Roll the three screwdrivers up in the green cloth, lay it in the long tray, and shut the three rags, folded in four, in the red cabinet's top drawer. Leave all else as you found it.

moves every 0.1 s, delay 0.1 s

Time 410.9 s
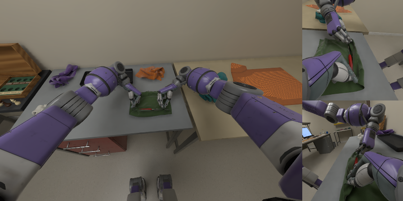C555 R517624328486572432401493512000t515538625i522549625m508548626r490543556e568564297 L474625327487576436405471486000t507449622i519464619m506453562r490457555e437567289 E495555

L500487501508501498500t509492496i500500499m500501502r500501503
L500483500512501496500t507512501i497477506m500502505r500501505
L501484498515502495500t505524502i496468506m500503508r500503507
L504489495517502495500t504523503i497474505r500502507
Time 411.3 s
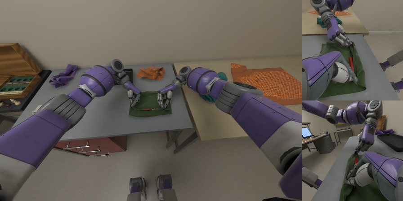C555 R517624328486572432401493512000t515538625i522549625m508548626r490543556e568564297 L475621328488582445404476484000t508449621i519461620m506454564r490458558e430569286 E495555

L507495491516503495500t505521503i497479503m500500505r500501505
L513499485516503495500t504509501m500500502
L518500480516503496500m500500502e479512477
L520500477516503496500e481511476
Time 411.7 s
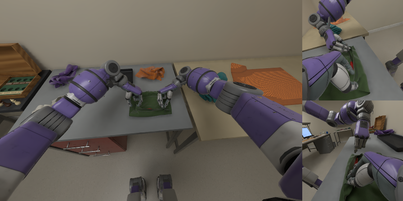C555 R517624328486572432401493512000t515538625i522549625m508548626r490543556e568564297 L478618325493594467402487483014t513474624i516432625m506455572r490460565e420574277 E495555

L518499478516503495500m500500502
L515502481515503495500m500501501
L512507485513502496500m500501501
L510513489511502497500
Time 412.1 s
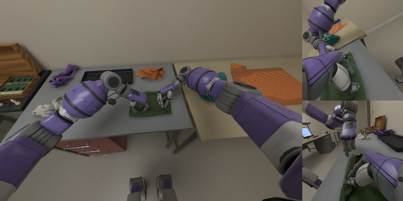C555 R517624328486572432401493512000t515538625i522549625m508548626r490543556e568564297 L485619317498600490401496485017t515475624i515431625m506456574r490460566e413579267 E495555

L508518491510502498500
L504514495508502499500
L502508498505502499500
L501503503
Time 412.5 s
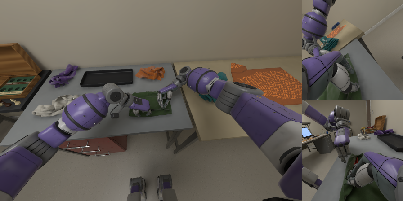C555 R517624328486572432401493512000t515538625i522549625m508548626r490543556e568564297 L489625314501600505401501488016t515475624i515431625m506457574r490460566e411583261 E495555

L500502507499500500500
L499500510
L499500512498500500500
L499500514498500500500
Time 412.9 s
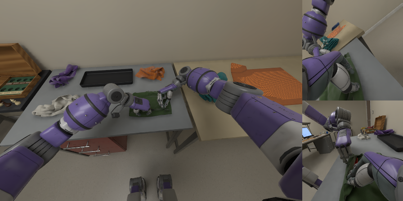C555 R517624328486572432401493512000t515538625i522549625m508548626r490543556e568564297 L489626316501600506401502489016t515475624i515431625m506457574r490460566e412583262 E495555

L499500516498500501500
L499500515498500501500
L498500515498500500500
L499500513498500500500
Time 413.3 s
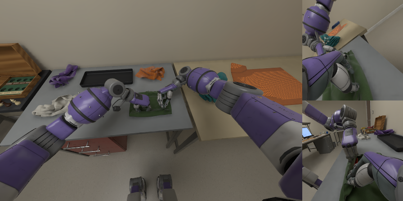C555 R517624328487572432401493512000t515538625i522549625m508548626r490543556e568564297 L488626322500600503401501489016t515475624i515431625m506457574r490460566e415581267 E495555

L499500512497500501500
L499501511497500501500
L499502511496500501500
L499503510496499501500
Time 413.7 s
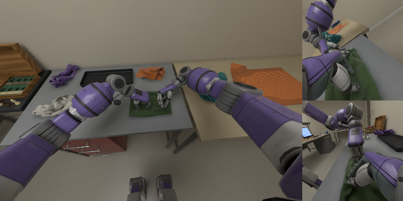C555 R517624328487572432401493512000t515538625i522549625m508548626r490543556e568564297 L488626327500600499401500489016t515475624i515431625m506457574r490460566e419580271 E495555

L500503509496500501500
L500503507497500501500
L500502505497500500500
hold
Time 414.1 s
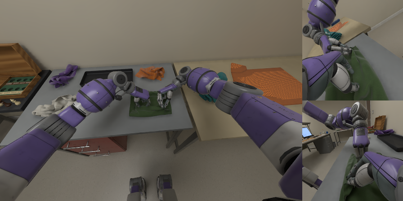C555 R517624328487572432401493512000t515538625i522549625m508548626r490543556e568564297 L488627331499600493401498489016t515475624i515431625m506457574r490460566e423579275 E495555

hold
hold
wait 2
Rt502524491i499489496m497490494r500500501
Rt501512495i502500499m498500497r500499504
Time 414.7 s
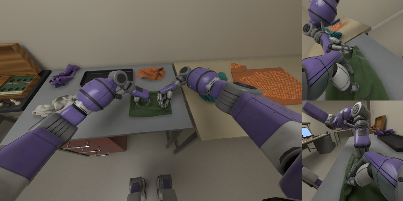C555 R517624328486572432401493512000t515538625i522549625m508548626r490543556e568564297 L488627332499600491401498489016t515475624i515431625m506457574r490460566e423578275 E495555

Rt500497498i502511500m499512498r500498508
Rt500491499i501517501m500516499r500498508
Rt500488500i500516500m500515501r500499506
Rt500492501i500509500m500507501
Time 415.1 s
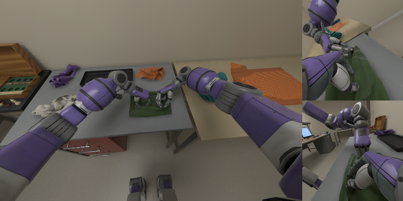C555 R517624328486572432401493512013t515533624i524561626m506562625r490540564e568564297 L488627332499600491401498489016t515475624i515431625m506457574r490460566e423578275 E495555

Ri499502499
hold
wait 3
R500498503503500499500 L500497501502499500500
R500496505506501499500 L499493502504498500500
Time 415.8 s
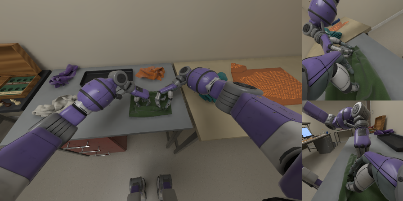C555 R517624328486572432401493512023t515528625i523565625m506566625r490540566e568564297 L488627332499600491401498489016t515475624i515431625m506457574r490460566e423578275 E495555

R500493507509501498500 L497489502506498499500
R500491507511501498500 L494487503506497499500
R502489508513502496500 L490487504504493499500
R505489508513505495500 L486487504502490500500
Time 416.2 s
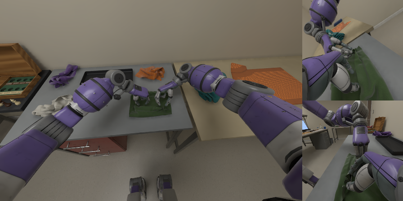C555 R517622331488580441401494512023t515528625i523565625m506566625r490540566e574562296 L486623333500600499401500485016t515475624i515431625m506457574r490460566e420578273 E495555

R509488507513506495500e531484492 L482486504500489500500
R512487507514506495500 L477487505500489500500
R514488508514506494500 L474488505500489500500
R514489509513507494500 L475490505500489500500
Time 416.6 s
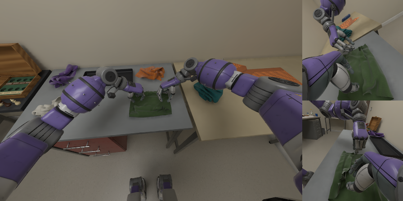C555 R521617335491591459402499519023t515528625i523565625m506566625r490540566e586556293 L479617335500600500405500470016t515475624i515431625m506457574r490460566e413577270 E495555

R514491510513508495500 L476491507500489500500
R513493511512509496500 L478493507500489500500
R513494512511510496500 L479494508500489500500
R513495513511511496500 L480495509500489500500
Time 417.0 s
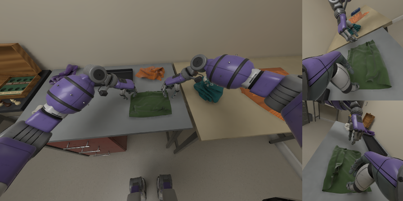C555 R526614340495597478405502530023t515528625i523565625m506566625r490540566e596551289 L469614337500600500411500455016t515475624i515431625m506457574r490460566e407575267 E495555

R514496514511511496500 L480496510500489500500
R513497515511511497500 L481497510500489500500
R511497513509509497500 L484499509500491500500
R508498509506506498500 L489499506500493500500
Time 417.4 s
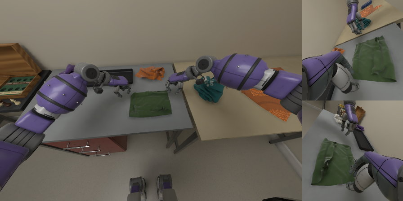C555 R532612346498600494411501546023t515528625i523565625m506566625r490540566e601548285 L460612341500600500419500441016t515475624i515431625m506457574r490460566e404574265 E495555

R505500505503503499500 L494500503
R501501501501501500500
hold
R500500500
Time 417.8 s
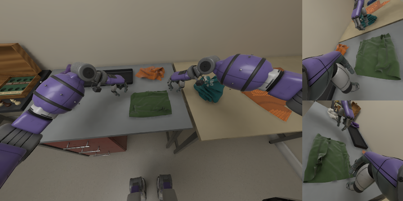C555 R534612349500600500414500551023t515528625i523565625m506566625r490540566e602547284 L457612343500600500423500436016t515475624i515431625m506457574r490460566e404573265 E495555

hold
Lt500504501i500494501m500500504
Lt500515502i501486502m499496521
Lt500526501i503473501m498475543
Lt500529498i507471498m497447544
Lt500522496i506482497m501448526
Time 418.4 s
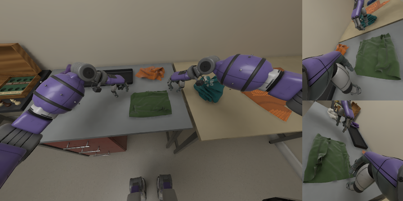C555 R535612349500600500414500551023t515528625i523565625m506566625r490540566e602547284 L457612343500600500423500436042t515490627i516414628m505451600r490460566e404573265 E495555

Lt500512497i505491498m502466507
Lm502484500
Lm501492499
hold
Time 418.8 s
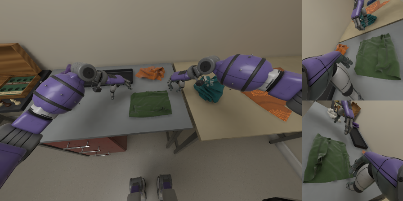C555 R535612349500600500414500551023t515528625i523565625m506566625r490540566e602547284 L457612343500600500423500436096t515512623i523395625m506398626r490460566e404573265 E495555

hold
R498501503500498500500t500499500i500501501m500501500 L503501503500502500500t500495501i500501500m500501500
R495502505500496500500t500498500i500503501m500503500 L506503506500504500500t500489501i500506500m500507500
R493504507500494500500 L509504509500506500500t500484501i500511500m500512500
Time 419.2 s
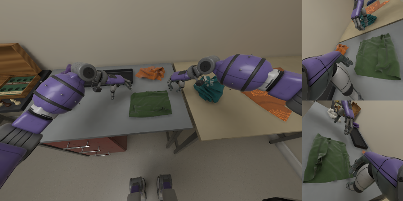C555 R534612350500600500413500550023t515528625i523566625m506566625r490540566e602547284 L458612344500600500422500437096t515511623i523397625m506394625r490460566e404573265 E495555

R493506508500493500500e488502510 L510505511500507500500t500487500m500512500
R491506509500492500500t500499500 L511506511500508500500t500487500i500510499m500512500
R491506509500492500500 L511507511500508500500t500487500i500512500m500512500
R491508508500492500500 L511507510500508500500t500486500i500512500m500512500
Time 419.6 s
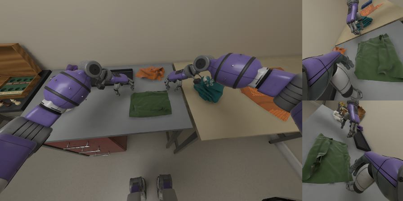C555 R531614353500600500409500541028t515526625i523568626m506569625r490540566e597549288 L462614348500600500416500445069t515493624i523410625m506408625r490460566e409573271 E495555

R491508509500492500500 L511507510500508500500t500488500i500512500m500512500
R491508509500492500500 L511507509500508500500t500491500i500512500m500512500
R491508508501493500500 L510508509500507501500t500499500i500510500m500511500
R491508508501493500500 L510508509500507500500t500498500i500505500m500505500
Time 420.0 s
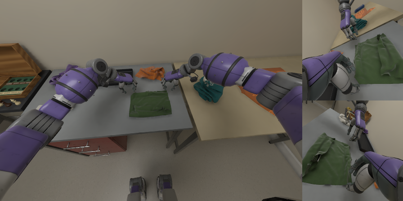C555 R527617357500600499404500529028t515526625i523568626m506569625r490540566e590552293 L466617352500600500410500456038t515478624i523426625m506424625r490460566e416573276 E495555

R491508508500493500500 L510509508500507500500t500498500i500502500m500504500
R491510508500493500500 L510510508501507500500t500495499i500502499m500502499
R491510507500494499500 L510510508501506500500t500499500i500501500m500502500
R491511507500494499500 L510510508500506500500t500496500i500502500m500502500
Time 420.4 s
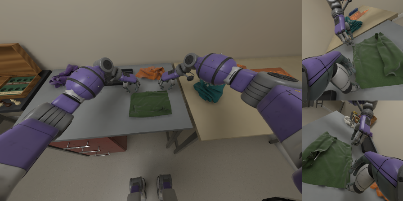C555 R523621360499600500402500519028t515526625i523568626m506569625r490540566e582555296 L471621356500600500406500465029t515475624i523432625m506431625r490460566e423571281 E495555

R491510507500494500500 L509510507500506500500t501490498i500505499m500505499r500499498
R492509506500495500500 L508510505500505500500t500501500i500499500m500499500r500500501
R494507505501497500500 L506507504500503500500t500504501r500500501
Lm500497501
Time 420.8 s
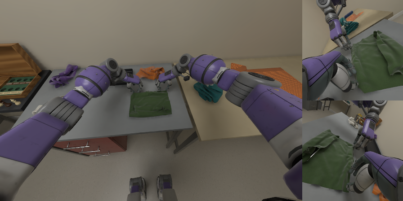C555 R520626363500600499401500511028t515526625i523568626m506569625r490540566e572557299 L475625358501600500404500473019t516469623i523435624m506434624r490459565e430570285 E495555

R500501501500499500500
hold
L500501500
hold
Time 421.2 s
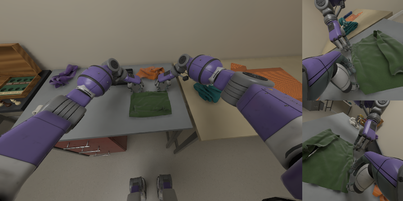C555 R519626364500600500400500509028t515526625i523568626m506569625r490540566e570557300 L475626359500600500403500474028t515475625i523432625m506431625r490460566e432569286 E495555

R500500500
hold
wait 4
R500502500 L500502500
R500505499 L500504499
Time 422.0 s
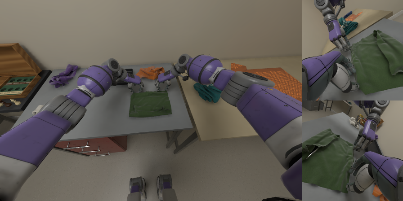C555 R519626364500600500400500509028t515526625i523568626m506569625r490540566e570557300 L475626359500600500403500474028t515475625i523432625m506431625r490460566e432569286 E495555

R500507499 L500507499
R500508499 L500508499
R499509498 L500509498
R499509498 L500509498
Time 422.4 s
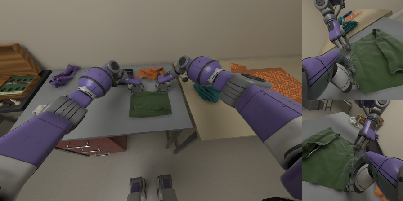C555 R519629363500600500400500509028t515526625i523568626m506569625r490540566e569559300 L475629359500600500403500474028t515475625i523432625m506431625r490460566e433570286 E495555

R500507499 L500507499
R500504499 L500504500
R500504499
hold
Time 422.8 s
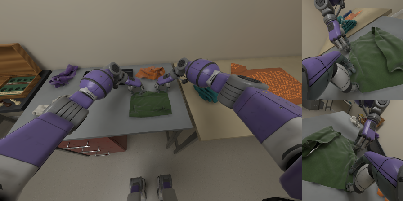C555 R519631363500600500400500509028t515525625i523568626m506569625r490540566e568560300 L476631358500600500403500474028t515475625i523432625m506432625r490460566e433571286 E495555

Ri501500499 L500504500500501500500
Ri501501499 Lt500499499
Lt499499499
hold
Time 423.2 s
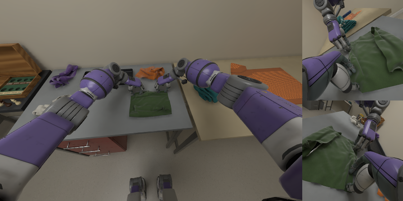C555 R519631363500600500400500509028t515525624i524568625m506569625r490540566e568560300 L476631358500600500403500475028t515475624i523432625m506432625r490460566e434571286 E495555

R500504500500500500500i500500501
Rt501502500m500498500 Lt500498500m500501500
Rt500505500i500496500m500495500 Lt501491499i500503500m500504499r500500498
R499504499i500495500m500495500 L500503500t501484496i500507498m500507497r500500497
Rt500506500i500495500m500495500 L501503500t502480494i499510498m500509497r500500497
R499504499t500506500i500495500m500495500 L501502500t501485495i499508498m500507498r500500497
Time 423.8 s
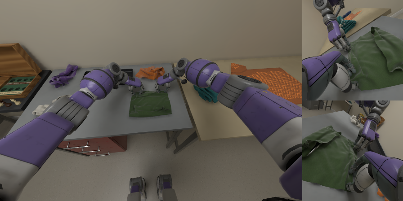C555 R519631363500600500400500509024t515527625i524566625m506565625r490540566e568560300 L476631358501600500403501475016t516467623i523435624m506436624r490460564e434571286 E495555

R498504499t501506500i500494500m500495500 L501501500t501492498i499506499m500505499r500500497
Rt501507500i499494500m500495500 L501501500i500505499m500504500r500500497
R499504499t501507500i499493500m500495500 L501501500t500496499i500505499r500500497
R499504498t500508499i500493499m500495500 L502501500t500495498i500506498m500505499r500499497
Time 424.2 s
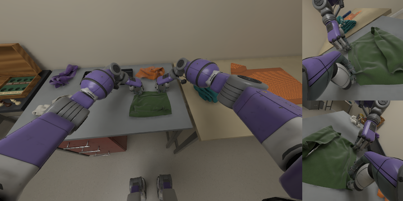C555 R518631363500600500400500509013t515531625i524561626m506558625r490540566e568560300 L477632358501600500403501475000t517455619i523441623m506443622r490460560e434571286 E495555

Rt500507499i500492499m500495500 Lt500494498i499507498r500499497
R500504499t500507499i500493499m500495499 L502501500t500493498m500505499
Ri499493500m500494500 Lm499505498r500499499
Rt500506500i499499500m500494500 Lt500492497i499508498r500499499
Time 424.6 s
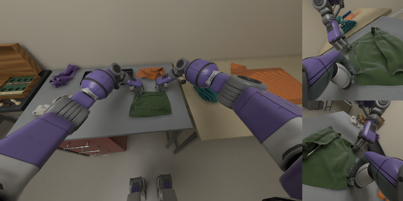C555 R517631363500600500400500509000t515539625i524554626m506553626r490540566e568560300 L477632358500600500403500475000t517455620i523442624m506444623r490459557e434571286 E495555

Rt500504499i499497499m500498499 L500502500m499506498r500499499
Rt501514495i498492497m499494496r500500499 Lt501491497r500499499
Rt502522491i497489495m499490494r500500497
Rt503527489i497487495m499487493 Lt501490496i499508497m500505497
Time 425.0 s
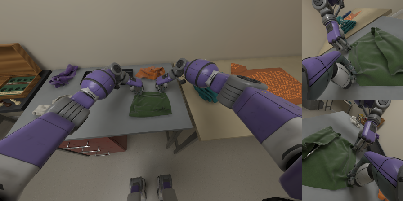C555 R517631363500600500400500509000t515539625i524550626m506552626r490540566e568560300 L477632358501600500403501475000t517455620i523443624m505446623r490457556e434571286 E495555

Rr500500497 Li498509497m500506497
Rr500500497
Ri495490496 Lt500490496
Rr500500497
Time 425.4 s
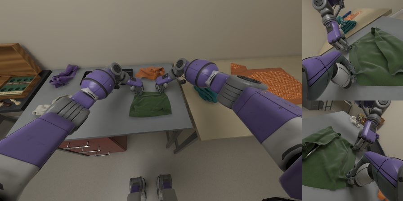C555 R517631363500600500400500509000t516538625i526548625m509551626r490540562e568560300 L477631358501600500403501475000t517455621i523443625m505446623r490457555e434571286 E495555

hold
R502502499r500501497 L499500500
R502500499 L499498500
R502496499501500499500r500501498 L499494500501500500500
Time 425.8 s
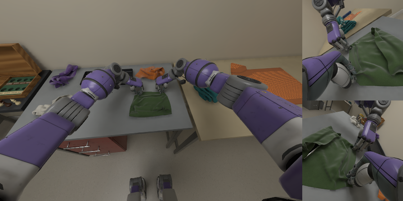C555 R517631362500600500400500509000t515539625i526549625m509551626r490541558e568560300 L477631358501600500403501475000t517455621i523442625m505446623r490457555e434571286 E495555

R502492499502500500500r500501499 L499491500502500500500i499510497
R501489499502500500500e511492500 L499490500502500500500
R501489499r500501499 L500490500502500500500t501489496
R500490500502500499500 L499490500m500506497
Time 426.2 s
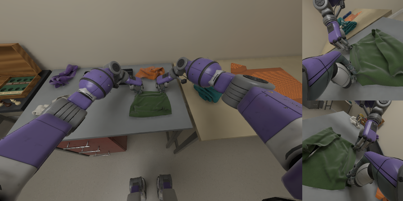C555 R517628362500600502400500509000t516539625i526549625m509551626r490542556e572558299 L477628358501600502403501475000t517455621i524443625m505446623r490457555e432571285 E495555

R501491500 L499491500501500500500i498510496
R501491500501500500500 L499492500502500500500t500489495m500507497
R501494499501500500500 L500494500i497511496
R501498499 L500497500
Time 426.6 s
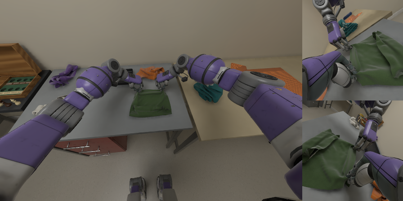C555 R517624362501600505400500510000t516539625i526549625m509551626r490543556e575556299 L477624358501600505403502475000t517454621i524442625m505446623r490457555e429571284 E495555

R501499500 Lt500488495
L499500500
hold
Li498512496
hold
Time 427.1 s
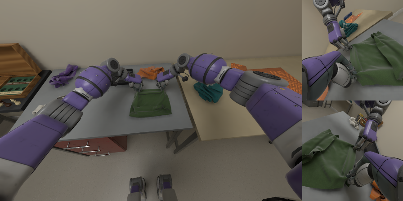C555 R517623362501600505400501510000t516539625i526549625m509551626r490543556e576556299 L477623358501600505403502475000t517454622i523442626m505447624r490457555e429571284 E495555

Lm500508497
hold
hold
Lt501487494
Li498512495
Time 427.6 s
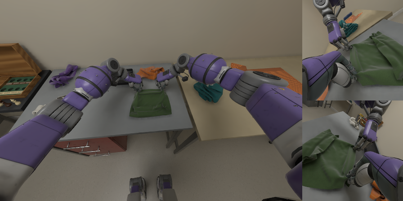C555 R517623362501600505400501510000t516539625i526549625m509551626r490543556e576556299 L477623358501600505403502475000t517455622i524443626m506447624r490457555e429571284 E495555

hold
hold
hold
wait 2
R501496497501500500500 L499496497501500499500
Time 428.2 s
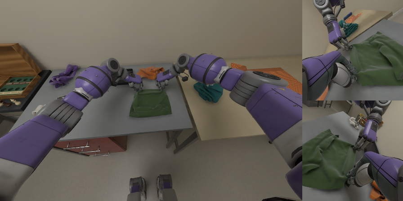C555 R517623362501600505400501510000t516539625i526549625m509551626r490543556e576556299 L477623358501600505403502475000t517455622i524443626m506447624r490457555e429571284 E495555

R501492493502500499500 L499492494502500499500e486501494
R502488490503500499500 L499488490503500499500
R503486487504500499500 L500485488504500500500
R503484486505500500500 L500484487505500499500
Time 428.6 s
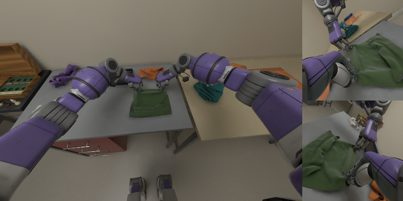C555 R518620359502600508400501510000t516539625i526549625m509551626r490543556e580554297 L477620356502600508403504475000t517455622i524443626m506447624r490457555e424572281 E495555

R503485485504500499500 L500486486504500499500
R502486484504500499500 L500486485504500499500
R502486484504500499500e518488492 L500486485504500499500
R502486483504500499500 L500486484504500499500
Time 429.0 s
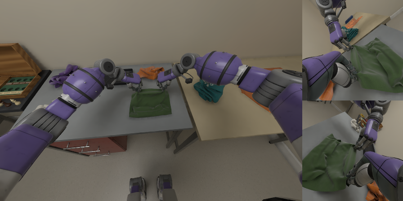C555 R518614353503599515401502510000t516539625i526549625m509551626r490543556e589550293 L477613350503599514403507475000t517455622i524443626m506447624r490457555e417574276 E495555

R503487483504499499500 L500487483504500499500
R503489482504499499500 L500489482504500499500
R503490482504500499500 L500490481504500499500
R502492481504500499500 L501492481504500499500
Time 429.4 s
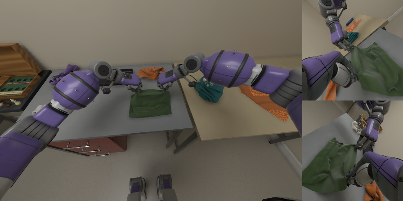C555 R519608347504598521400502509000t516539625i526549625m509551626r490543556e596547290 L478608343504598521403510476000t517455622i524443626m506447624r490457555e411575270 E495555

R502494480504500499500 L501494481504500499500
R503495479504500499500 L501495480505500499500
R503495479505500499500 L501495479505500500500
R503496478505500499500 L501496478505500500500
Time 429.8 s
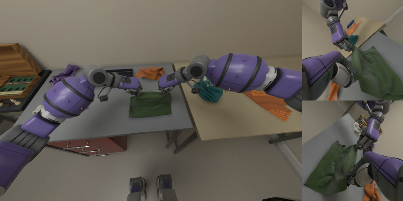C555 R519605339505596527401503510000t516539625i526549625m509551626r490543556e602545285 L478605336506596527404513476000t517455622i524443626m506447624r490457555e406576264 E495555

R502498479504500499500 L500498479505500499500
R502501478505500498500 L500500478505500499500
R503502479505500498500 L501501479505500499500
R503504479505500499500e509500489 L501504479505500499500
